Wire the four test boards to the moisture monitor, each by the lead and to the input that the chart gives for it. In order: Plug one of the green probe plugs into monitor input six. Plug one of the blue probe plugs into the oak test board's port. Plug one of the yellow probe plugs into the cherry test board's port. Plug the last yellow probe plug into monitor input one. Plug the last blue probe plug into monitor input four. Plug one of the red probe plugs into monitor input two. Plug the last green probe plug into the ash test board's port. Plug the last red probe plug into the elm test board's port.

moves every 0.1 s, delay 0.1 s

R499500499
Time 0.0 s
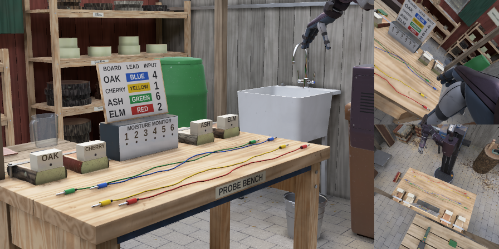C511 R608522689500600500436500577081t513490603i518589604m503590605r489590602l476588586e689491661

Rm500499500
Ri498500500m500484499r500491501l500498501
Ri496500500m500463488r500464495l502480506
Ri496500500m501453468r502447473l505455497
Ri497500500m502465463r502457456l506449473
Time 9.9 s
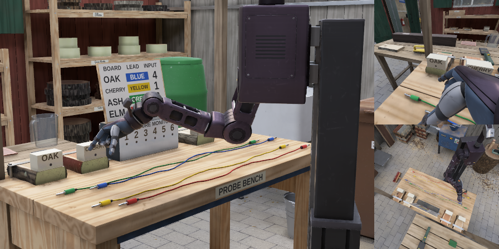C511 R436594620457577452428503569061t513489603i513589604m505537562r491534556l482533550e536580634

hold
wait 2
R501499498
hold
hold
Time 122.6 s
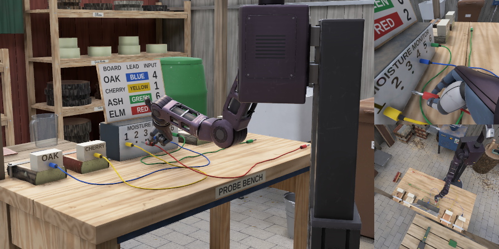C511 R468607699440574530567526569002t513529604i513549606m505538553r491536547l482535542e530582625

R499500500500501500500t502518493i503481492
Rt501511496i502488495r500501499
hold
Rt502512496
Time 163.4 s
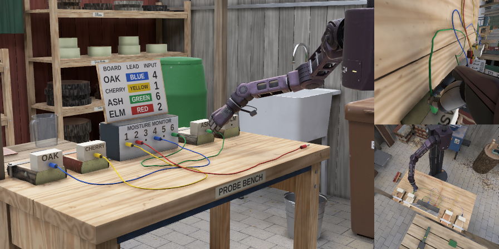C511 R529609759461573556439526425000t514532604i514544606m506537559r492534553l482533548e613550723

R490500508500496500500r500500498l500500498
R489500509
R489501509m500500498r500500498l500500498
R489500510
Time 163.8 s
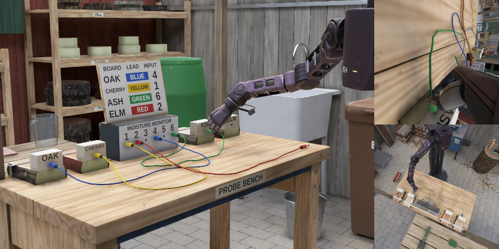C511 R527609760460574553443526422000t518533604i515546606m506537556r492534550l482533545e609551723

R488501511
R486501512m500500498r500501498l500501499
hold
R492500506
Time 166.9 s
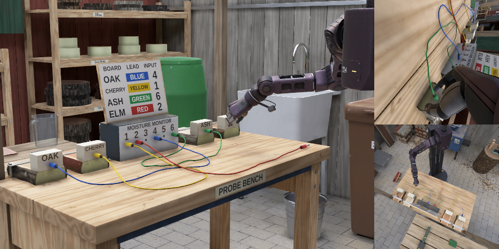C511 R549599750482570569413520455016t513519604i513560605m505537562r491534556l482533549e638552721

R541500492500530505500
R541501492501530505500
R541501492501529505500
R541501492500530505500
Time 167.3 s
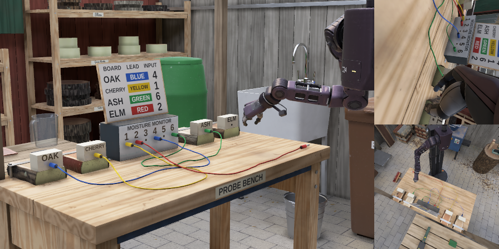C511 R567599747507570571401512497016t513519604i513559605m505537562r491534556l482533549e650569700

R541501492500529505500
R541502492500529505500
R542504492500529504500e509513461
R544507493500529504500e511507466
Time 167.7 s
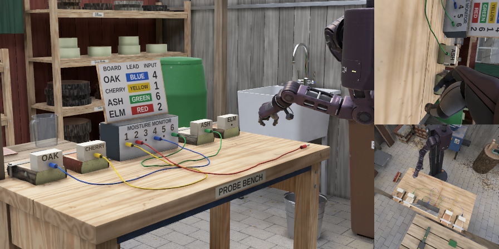C511 R582599745526571565405506531016t513519604i513559605m505537562r491534556l482533549e653575687

R546512493500527504500e512505465
R546519493500524504500e512505461
R543524492500519503500e516499469
R536524493500514502500e520492483
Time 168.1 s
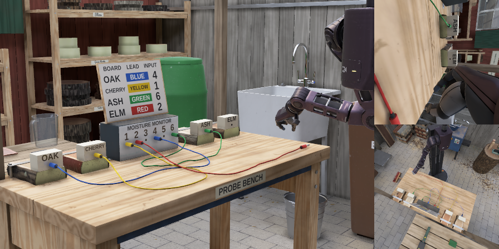C511 R601604742542574553421501561016t513519604i513559605m505537562r491534556l482533549e657578673

R527520495500509501500e520488495
R517513497500506501500e514491500
Re507495501
R501502499
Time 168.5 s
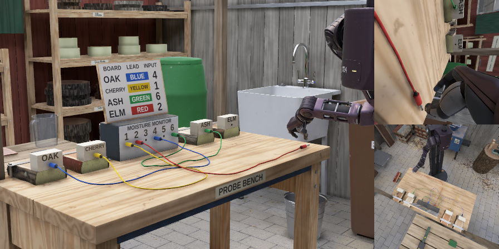C511 R611611740546574548429499570016t513519604i513559605m505537562r491534556l482533549e664575668

hold
R499500499
R499500499
R501505501
R502511504e503497507
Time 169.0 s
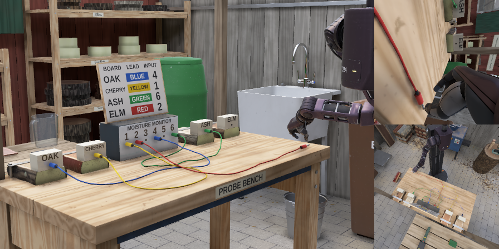C511 R611612740547574548429500570016t513519604i513559605m505537562r491534556l482533549e664575668

R503516505500500499500e506493513
R503517506e506492516
R503516504e504493513
R501513501e503495509
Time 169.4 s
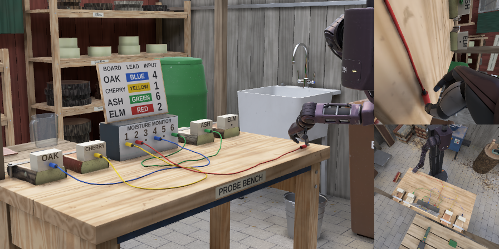C511 R612618742547574548429500570016t513519604i513559605m505537562r491534556l482533549e666573672

R500509499e502496507
R499506499e502497507
Re502497505
hold
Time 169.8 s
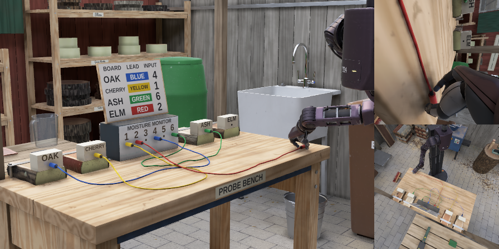C511 R613621742547574548429500570016t512519604i513559605m505537562r491534556l482533549e667571675

hold
hold
Rt500505500i500495500
hold
Ri500495500e502497506
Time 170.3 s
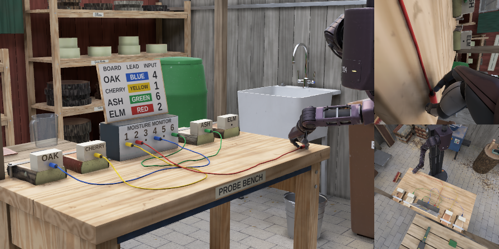C511 R613621742547574548429500570012t512523604i513557605m505537562r491534556l482533549e667571676

Rt500504500i500495500
Rt500504500i500494500
R499500499t501504500i501494500
Rt500504500i501493500
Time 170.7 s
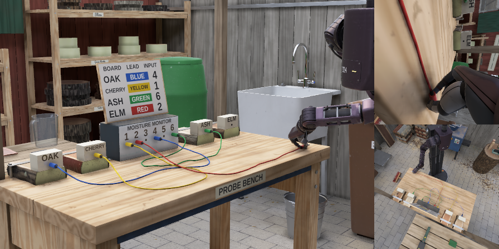C511 R613621742547574548429500570006t512527604i513554606m505537562r491534556l482533549e667570677

Rt500504500i501492499
Rt500504499i501493498
Rt502512495i503485494m500500498r500500498l501500499
Rt502520491i504479490m500500497l501500498
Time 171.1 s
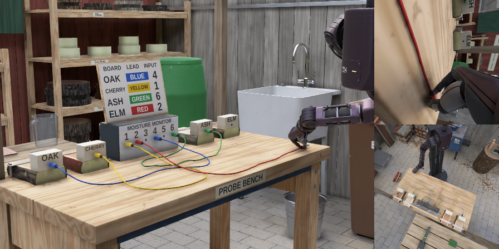C511 R613621742547574548429500570003t512528605i513550606m505537562r491534555l482533549e667570677

Rt502522491i504478490r500500497
Ri504478490m500500497l500500498
Rt503521492r500500498l500500498e502497504
Rt503521491m500500497r500500498
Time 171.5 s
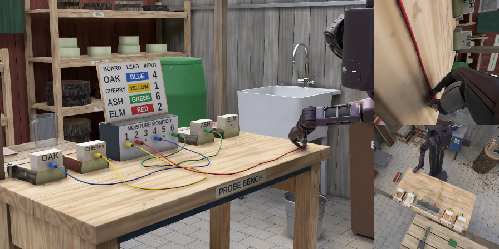C511 R613621742547574548429500570002t512529604i513549606m505537558r492534552l482533547e667570678

Rt503519492i504480491r500500498l501501498
Rt503517494i504482493m500500498r500500498
Rt503519492i504480491m500500498r500500498l500501498
Rt503521491i502478489m500500498r500500498
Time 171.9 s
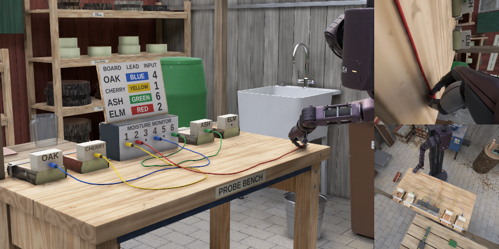C511 R613620743547574549429499570001t511529604i520548606m505537555r492533550l482534544e668569679

Rm500500498r500501498
Ri503478490m500501498l500501499
R500500500t504515495i503484494r500501499
Rt503517494i503482493r500501499
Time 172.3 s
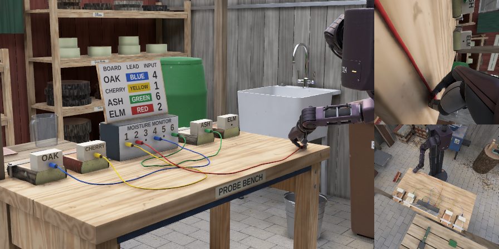C511 R613621742547574548429500570002t511528604i513549605m505538553r492534548l482535543e668570678

R500496500t503520493i504480491
R498492500499499499500t503522491i502478489r500501499e504494507
R493484503500495495500i501479490
R487477507500489491500t505515495i502485494e501488522
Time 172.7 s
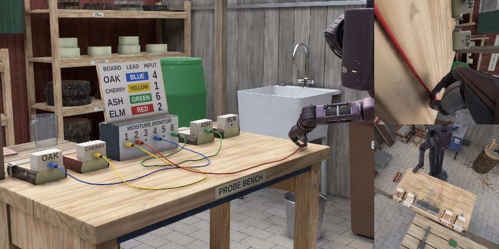C511 R613619743547574548428501570002t508529604i515548605m505538553r492535547l482535543e668569679

R481479512500483486500t505509497i501490496r499501499e497487530
R478484515500479483500e493483538
R476488517501477481500i500490496
R475489517501476481500t503511497
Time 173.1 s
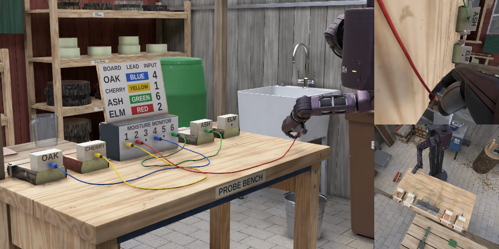C511 R605611749548563561414518548003t509527604i514548605m505538553r491536547l482535543e666562694

R474490516500476481500
R475491516500477481500
R475492517500477481500e481480532
R475493518500476481500t501511497e481485525
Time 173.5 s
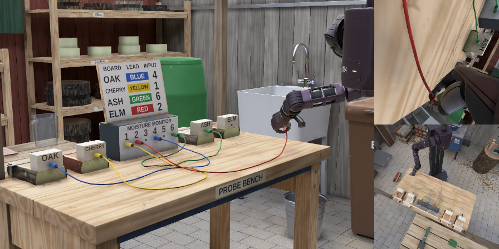C511 R596607755542553574411538524003t509528604i514548605m505538553r491536547l482535543e661555707

R474494518500476481500t501512497i501489496e480487522
R474495518501476481500t502514496i502486495e478489520
R473496519501477481500t502516495i502484494e477491518
R473498519500477481500t503518494i502482492e475487519
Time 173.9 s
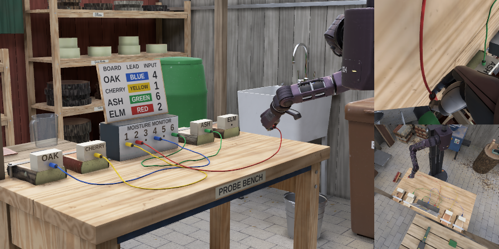C511 R587605763529543585420560497003t508528604i515548606m505538553r491536547l482535543e653550716

R473499520500476481500t504520493i502480491e472482521
R472500521500476481500t506521492i501479490e469482520
R469503523500477482500i498482491e463483519
R468507525500479483500t511518493i500481490
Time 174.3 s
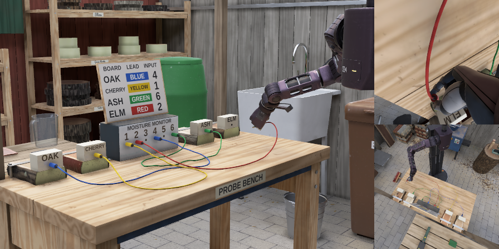C511 R576605772512538592442578475000t502531602i516546605m505538553r491536547l482535543e643544724

R469511526500483487500t513518493
R473513524500488491500
R479512519500492494500
R485509513500495496500
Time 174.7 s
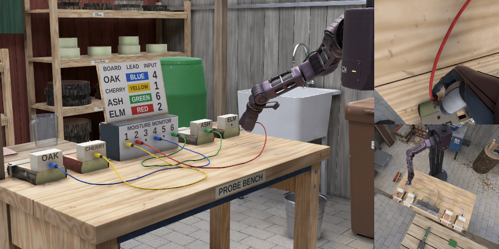C511 R564609782499537593462586465000t502532602i517546605m505538553r491536547l482535543e626539729

R491505506t514518493
R496501502t514515495i500484492
Rt514509498i499490496
Rt513507499i498492497
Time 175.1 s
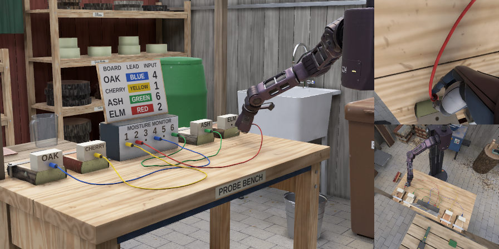C511 R562611785497538593465587464000t504531602i517547605m505538553r491536547l482535543e619540729

hold
Rt505510497i501489496
Rt500511497
hold
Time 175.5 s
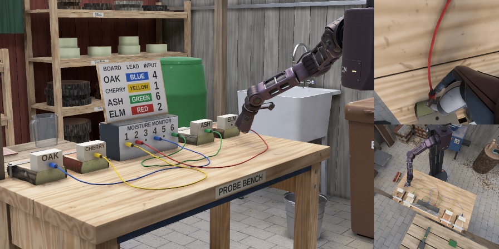C511 R562611785497538593465586464004t514528604i513549606m505538553r491536547l482535543e620540729

Rt498511497
hold
hold
hold
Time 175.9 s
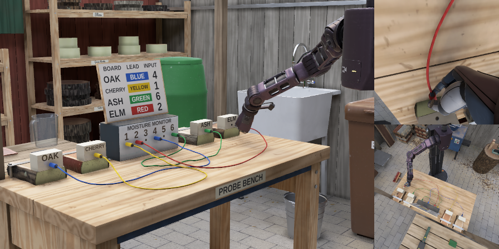C511 R562611785497538593465586464003t510528604i514549606m505538553r491536547l482535543e620540729

hold
R498499500501499500500
R498498501501498500500t500510497
R497498503501497500500
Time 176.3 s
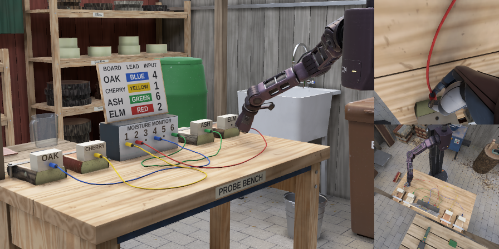C511 R561611785497537593465587464003t510528604i514549606m505538553r491536547l482535543e620540729

R497498503501497501500
R497498502
R498498501500498500500
hold
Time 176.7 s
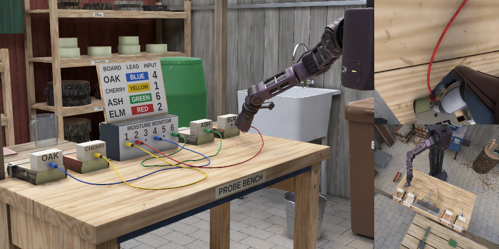C511 R560610786493536593466587464003t507528604i514549606m505538553r491536547l482535543e619539729

hold
hold
R499500500
R499500500501500501500
R498500500
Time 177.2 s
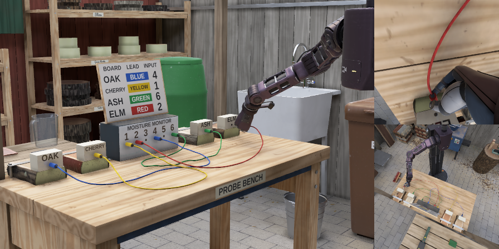C511 R560610787492536593466587463003t507528604i514549606m505538553r491536547l482535543e619539729

R499500500
R499500500500499500500
R499500500
hold
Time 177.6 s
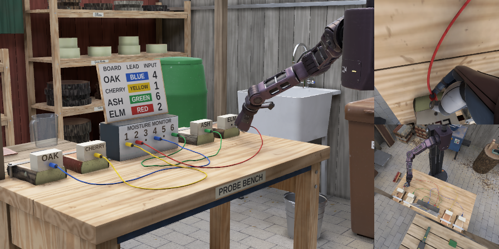C511 R560610787491536593466587463003t507528604i514549606m505538553r491536547l482535543e619539729

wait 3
R499500499
hold
hold
R499500499
hold
hold
R499500499503501502500
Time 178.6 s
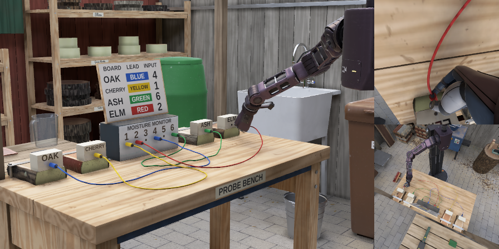C511 R560610787491536593466587463003t507528604i514549606m505538553r491536547l482535543e619539729

R499500499505503504500
R499500499506504506500
R498500499506505507500
R498501498506504506500
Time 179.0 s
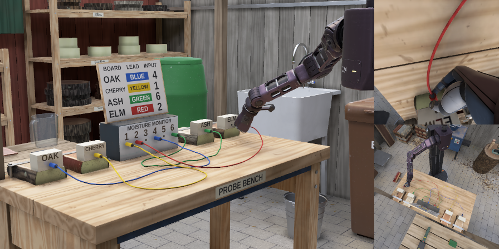C511 R560610788494529595459586471003t507528604i514548606m505538553r491536547l482535543e621543728

R498500498505504505500
R499499499503502503500
hold
hold
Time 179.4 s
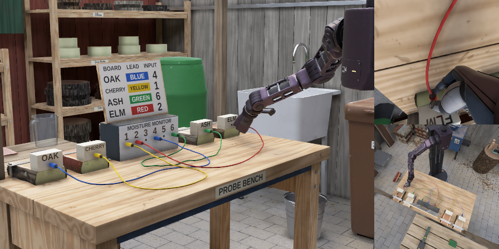C511 R560610788496525597454585476003t507528604i514548606m505538553r491536547l482535543e622546726

hold
R498500500
R497501501501501501500
R495501503501502501500
R495501503
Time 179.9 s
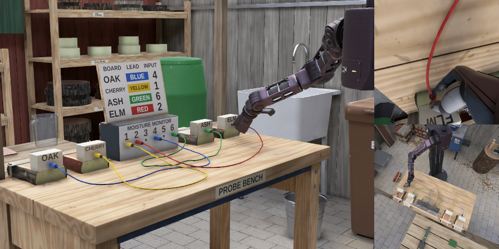C511 R559610788496524597453585477003t507528604i514548606m505538553r491536547l482535543e622546726

R494499504
R495499503
R495499503500499499500
R495500503498498498500
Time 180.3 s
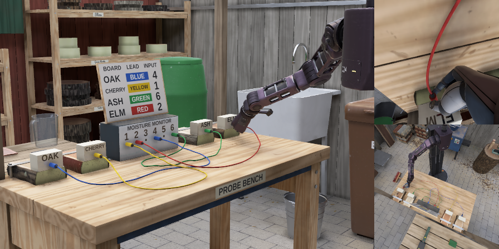C511 R558610790497524597453585478003t507528604i514548606m505538553r491536547l482535543e619547726

R495499504497497497500
R495499503496497496500
R495499503497497496500t502511496i502488495
R494499504497497497500t502514495i502486494
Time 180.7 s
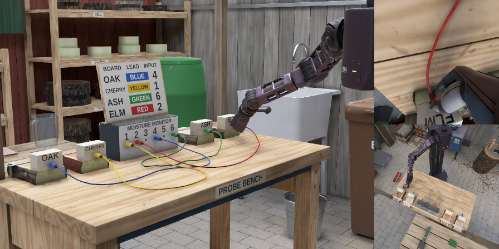C511 R557610791495528596457586473003t509528604i514548605m505538553r491536547l482535543e617546726

R495499504498498497500t501517494i502485493
Rt502519494i502483493
Rt502521492i502481491
Rt502522491i503479490
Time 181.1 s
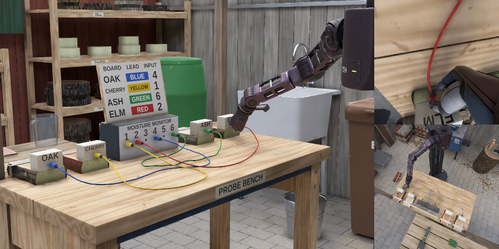C511 R556610792494530595460587470003t508528604i514548605m505538553r491536547l482535543e614544727

hold
Rt502516494i501484493
R499500499t501505499i500494498
R500501498499500500500t501498500i500501500
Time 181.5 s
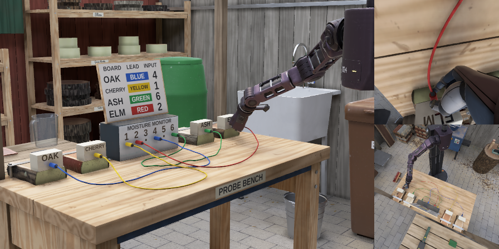C511 R555610792494530595460587470001t508529603i517548606m505538553r491536547l482535543e614544727

R501501498498500498500t500496500i499503500
R501500498497500497500t501495500i500504500
R502499496496500495500t501497500
R504498493496501495500t505504501i498496500m500498510r501498509l501497507
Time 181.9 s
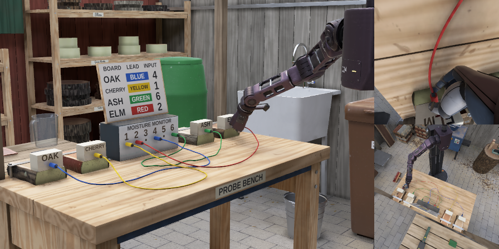C511 R556610792495534594463587467009t508524604i516553606m505538553r491536547l482535543e614543727

R506498490496501496500t504504501i497495500
R507498490497501497500t503504501i498494500
Rt502503499i500495498l500500502
Rt502511497i502488496m500501499r500500499l500501499
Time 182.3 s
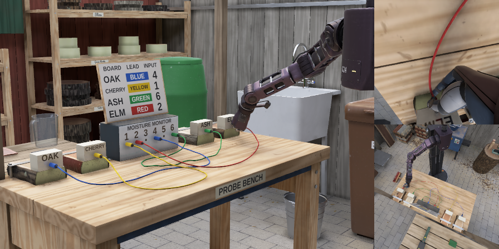C511 R559610789497538593466587464001t512528604i513547606m505536562r492534555l482532550e615540729

Rt502518493i503482492m500500497r500500497l500500498
Rt502517494
R498500500499499499500m500500497r500500498l501500498
R496500502498498498500i501484493m500500497r499500498l501501498
